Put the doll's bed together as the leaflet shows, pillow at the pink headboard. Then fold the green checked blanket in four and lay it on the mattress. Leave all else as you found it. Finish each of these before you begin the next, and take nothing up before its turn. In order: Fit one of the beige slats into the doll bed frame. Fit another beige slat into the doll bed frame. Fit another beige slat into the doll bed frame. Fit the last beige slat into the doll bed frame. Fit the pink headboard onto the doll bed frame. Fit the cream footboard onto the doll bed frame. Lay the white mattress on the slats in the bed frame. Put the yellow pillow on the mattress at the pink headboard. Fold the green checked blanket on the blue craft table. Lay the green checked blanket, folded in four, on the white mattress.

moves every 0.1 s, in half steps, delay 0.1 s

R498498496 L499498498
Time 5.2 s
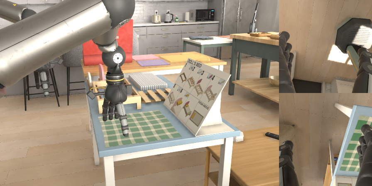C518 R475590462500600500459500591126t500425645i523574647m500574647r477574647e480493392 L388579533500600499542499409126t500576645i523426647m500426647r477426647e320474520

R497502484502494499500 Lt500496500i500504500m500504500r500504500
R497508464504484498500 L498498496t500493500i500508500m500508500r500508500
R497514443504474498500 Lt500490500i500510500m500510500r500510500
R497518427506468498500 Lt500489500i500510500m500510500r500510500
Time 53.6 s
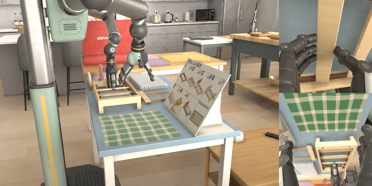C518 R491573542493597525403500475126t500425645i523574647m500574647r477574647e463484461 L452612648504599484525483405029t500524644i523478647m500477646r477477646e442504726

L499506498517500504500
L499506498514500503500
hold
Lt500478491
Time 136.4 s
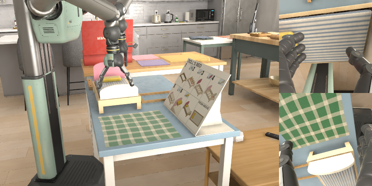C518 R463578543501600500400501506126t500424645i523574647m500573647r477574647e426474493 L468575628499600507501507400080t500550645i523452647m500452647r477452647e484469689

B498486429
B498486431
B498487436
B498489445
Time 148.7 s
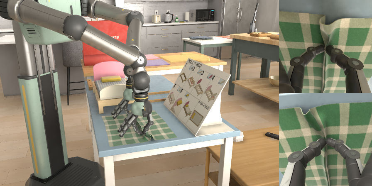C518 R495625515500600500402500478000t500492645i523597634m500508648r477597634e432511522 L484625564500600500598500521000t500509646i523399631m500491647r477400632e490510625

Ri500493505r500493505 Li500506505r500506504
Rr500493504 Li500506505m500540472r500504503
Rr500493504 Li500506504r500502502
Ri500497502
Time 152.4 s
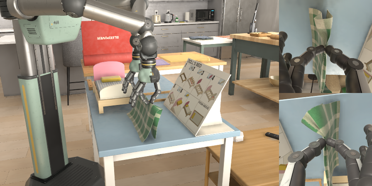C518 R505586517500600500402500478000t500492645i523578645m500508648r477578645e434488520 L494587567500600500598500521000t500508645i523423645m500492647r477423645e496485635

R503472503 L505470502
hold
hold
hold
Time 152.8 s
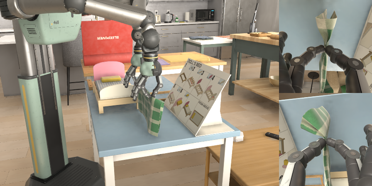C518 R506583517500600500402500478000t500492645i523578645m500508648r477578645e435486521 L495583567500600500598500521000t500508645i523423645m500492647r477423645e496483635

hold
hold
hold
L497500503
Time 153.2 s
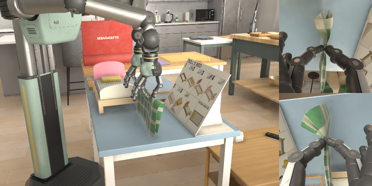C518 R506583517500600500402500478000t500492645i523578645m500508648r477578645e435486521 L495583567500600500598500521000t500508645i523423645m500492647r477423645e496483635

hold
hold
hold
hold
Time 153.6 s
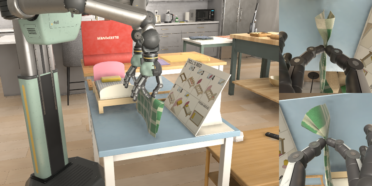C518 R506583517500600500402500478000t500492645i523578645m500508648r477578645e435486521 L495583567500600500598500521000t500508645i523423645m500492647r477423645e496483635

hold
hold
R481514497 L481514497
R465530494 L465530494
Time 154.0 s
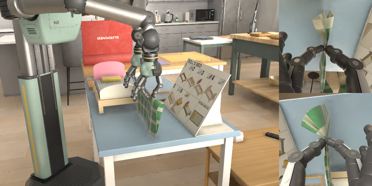C518 R505584517500600500402500478000t500492645i523578645m500508648r477578645e434486520 L494585567500600500598500521000t500508645i523423645m500492647r477423645e496484635

R455538491 L457538491
R454540489 L456540489
R450544489 L452544490
R448548490 L448548492
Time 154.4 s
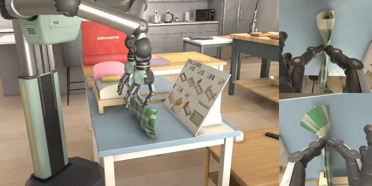C518 R497592515500600500402500478000t500492645i523578645m500508648r477578645e429488512 L486593565500600500598500521000t500508645i523423645m500492647r477423645e495489632

R448548492 L448550492
R448548492 L448550490
R450548489 L450548489
R450548491 L453546492e482530469
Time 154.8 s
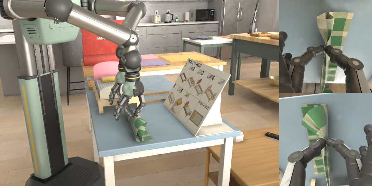C518 R486603513500600500402500478000t500492645i523578645m500508648r477578645e423492503 L474604563500600500598500521000t500508645i523423645m500492647r477423645e493497626

R456542493 L457542492
R460538493 L460540493
R462538493 L463538494
R465538494 L463538494
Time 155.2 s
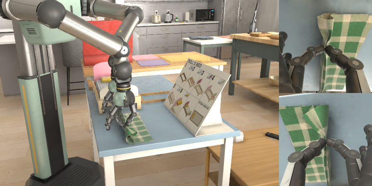C518 R475614510500600500402500478000t500492645i523578645m500508648r477578645e416498497 L464615560500600500598500521000t500508645i523423645m500492647r477423645e488505619

R465536494 L465536495
R470530496 L470530496
R480518498 L480518500
L494504501
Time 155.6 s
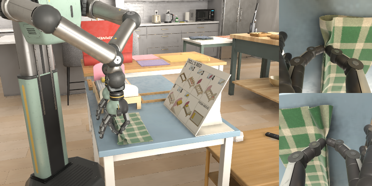C518 R469621509500600500402500478000t500492645i523578645m500508648r477578645e413502494 L458621559500600500598500521000t500508645i523423645m500492647r477423645e485510616

hold
hold
hold
hold
hold
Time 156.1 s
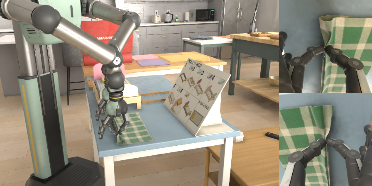C518 R469621509500600500402500478000t500492645i523578645m500508648r477578645e413502494 L458621559500600500598500521000t500508645i523423645m500492647r477423645e484510616

R501498502 L502498504
hold
hold
hold
hold
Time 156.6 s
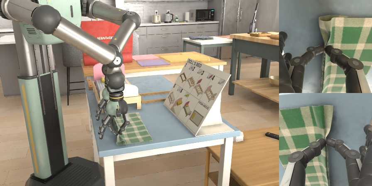C518 R469621509500600500402500478000t500492645i523578645m500508648r477578645e413502494 L458621559500600500598500521000t500508645i523423645m500492647r477423645e485510616

hold
R496498502t500526484m500459471 L496498502t500475484i500499500m500539473r500499500
R494498501t500513491i500507496m500473483r500507496 L494498501t500487491i500492496m500525484r500492497
R494498501t500491498i500514492m500501496r500514492 L491498500t500509499i500486492m500498497r500483491
R489498500t500477500i500518489m500521499r500522485 L489498500t500522500i500482489m500479500r500480487
R477498497t500475501i500517489m500525500r500518488 L478500499t500525501i500485491m500475501r500484488
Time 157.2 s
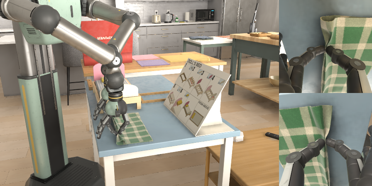C518 R468621509500600500402500478002t500489644i523587640m500508645r477587640e413502494 L457621559500600500598500521002t500511644i523413640m500492645r477411639e484511616

R467496495t500481501i500513491r500512491 L467498495t500519501i500490493m500480502
R462494493t500491500m500509500 L462496493t500509500i500493494r500495496
R462488493t500497500m500502500 L463490494t500503500m500498500
R475468498i500502498 L475468498
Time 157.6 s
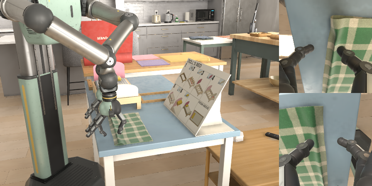C518 R461621507500600500402500478046t500468645i523601631m500531647r477603629e408501490 L450621557500600500598500521045t500532645i523400631m500469647r477398629e482512613

R490448502500502500500 L493446499
R502442510501510502500 L516440502498508501500
R505450517503518501500 L531448502498518501500e517456510
R507462521503526501500 L546464500498528501500
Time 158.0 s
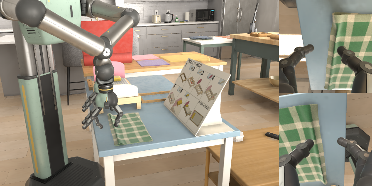C518 R460610508500600500401500483046t500467645i523601631m500531647r477603629e404495486 L451610557500600499599500517046t500533645i523398629m500469647r477397629e484507613

R504474520503534501500 L556476498498534501500
R507482521504538498500 L560482498496536502500
R506484524504538498500 L560482498496538500500
R505484526504536500500 L561484500496538500500
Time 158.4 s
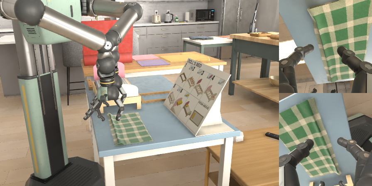C518 R462605513501600503401501513046t500467645i523601631m500531647r477603629e403494485 L464605556499600497599501488046t500533645i523398629m500469647r477397629e489497619

R505484526504536500500e506498504 L561484500496538500500
R504486524504538498500 L560484498496536500500
R506486524504538498500 L555484496496536502500
R504486524504536500500 L546486491496536502500
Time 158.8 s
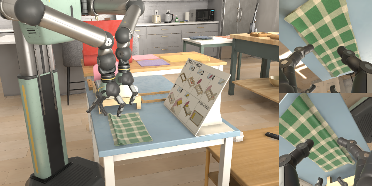C518 R463602517503600505407501537046t500467645i523601631m500531647r477603629e403494485 L476602555498600495593500464046t500533645i523398629m500469647r477397629e491494622

R502488525504536500500 L540486487496538500500
R502490525504536498500 L527490486496538502500e495482485
R500490526501538497500 L519492488496538502500
R500492524501536497500 L511492486498536501500
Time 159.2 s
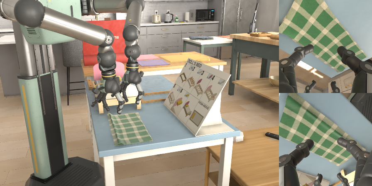C518 R464600522505600507421500561046t500467645i523601631m500531647r477603629e402496485 L484600552494600493579500438046t500533645i523398629m500469647r477397629e490489621

R500494526503536497500 L508494483499536503500
R500494526503538497500 L505494481497536503500
R500494526501538497500 L501494478496538502500
R499496527501536497500 L499496478496538502500
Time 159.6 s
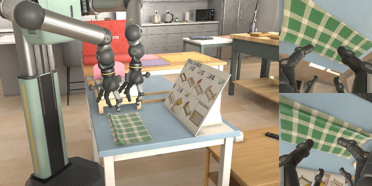C518 R464599528510599506445501583046t500467645i523601631m500531647r477603629e402499485 L486599547490599494555500417046t500533645i523398629m500469647r477397629e487487616

R497496528503536497500 L498496479499536503500
R498494525503536497500 L500496480499536503500
R500496524501534497500 L499494478496534502500
R501496522501528497500e512500508 L499496483498528501500
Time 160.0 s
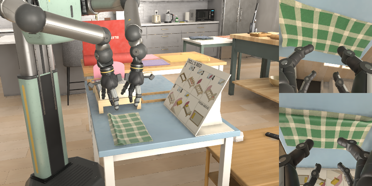C518 R464598533513599504469500595046t500467645i523601631m500531647r477603629e403501486 L486599541487599496531500405046t500533645i523398629m500469647r477397629e483487609

R499496518501520497500e509500507 L498496490498520501500e487512484
R498496512500510500500 L498498496498510501500e495516493
R498500505500504500500
L499498503
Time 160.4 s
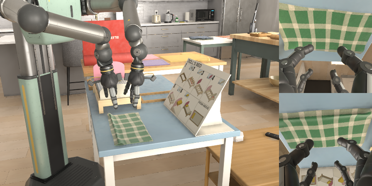C518 R464598535514599503479500598046t500467645i523601631m500531647r477603629e404501487 L485598540485599496521500402046t500533645i523398629m500469647r477397629e481488607

L499498503500500500500
hold
R501500502 L499502503
R504522500 L500522504
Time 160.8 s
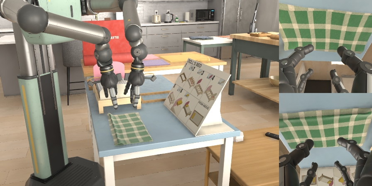C518 R464598535515599503479500598046t500467645i523601631m500531647r477603629e404501487 L486598540485599497521500402046t500533645i523398629m500469647r477397629e481488607

R507546501 L504546505
R511562500500498500500 L509564505e486562489
R513568499 L509570507e484572487
R509566500 L505566507e479570487
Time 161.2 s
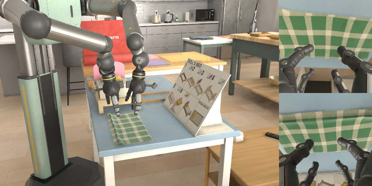C518 R466609535514599503478500598046t500467645i523601631m500531647r477603629e405506489 L487609540485599497521500402046t500533645i523398629m500469647r477397629e480496606

R506556499 L502556506499498498500e477560488
R503546501 L501546506e477550488
R499538503 L500536504e477542486
R501526502 L499528503e477536486
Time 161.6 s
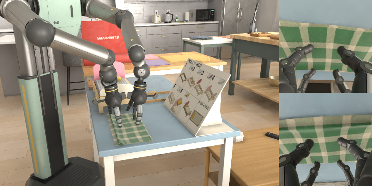C518 R468621534514599503478500598046t500467645i523601631m500531647r477603629e407513492 L488621540485599496522500402046t500533645i523398629m500469647r477397629e476508604

R498518501 L499520503e480528489
R499508503 Le488516492
R499502503 L497502503
hold
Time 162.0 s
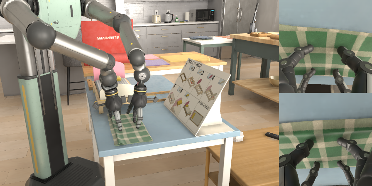C518 R468625534515599503478500598046t500467645i523601631m500531647r477603629e407515493 L488625540486599496522500402046t500533645i523398629m500469646r477397629e473513603

L497502503500500500500
Rt500501500 Lt500499500
hold
Rt500502500i500502498m500498500 Lt500498500m500501501
Rt500505500m500495500 Lt500495500m500504501
Rt500506500 Lt500495500
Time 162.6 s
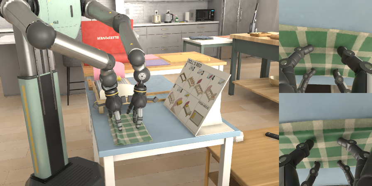C518 R468625534515599503478500598045t500468645i523601631m500530647r477603629e407516493 L488625540486599497522500402045t500532645i523398629m500469646r477397629e472513602

Ri500502498m500495500 Lt500495500m500505500
Rt500506500m500495500 Lt500494500m500505500
Rt500506500m500495500 Lt500494500m500505500
Rt500506500m500495500 Lt500494500m500505500
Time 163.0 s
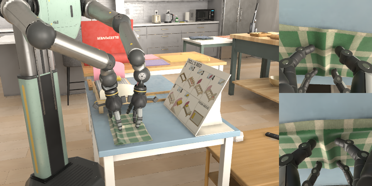C518 R468625534515599503478500598034t500473645i523600631m500525647r477603629e407516493 L488625540486599497522500402037t500527645i523398629m500472646r477397629e472513602

Rt500506500m500495500 Lt500494500m500505500
Rt500506500m500495500 Lt500494500m500505500
Rt500506500m500495500 Lt500494500
Rt500506500m500495500 Lt500495500m500504501
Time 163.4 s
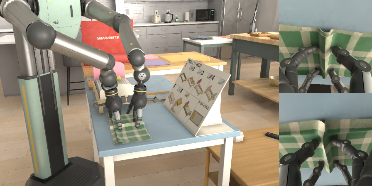C518 R468625534515599503478500598021t500480645i523600631m500519647r477603629e407515493 L488625540486599496522500402024t500520645i523398629m500478646r477397629e473513602

Rt500506500m500495500 Lt500495500m500504501
Rt500506500m500495500 Lt500495500m500504500
Rt500506500m500495500 Lt500495500m500505500
Rt500506500m500495500 Lt500495500m500505500
